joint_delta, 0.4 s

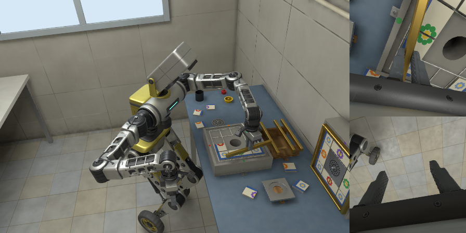R joints 89 84 -73 113 96 -104 -10, 352 -398 162, 0 0 -100, 63 -78 0, 74. L joints 102 13 -100 68 104 -88 -73, 522 46 140, 0 0 -100, -79 61 0, 13. Torso joints 320. Base. Camera 828 -993 1161, -46 64 -61, 84 53 -8

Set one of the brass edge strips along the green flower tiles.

R499500500501500501500500 L492455501501500515426487 B500500500
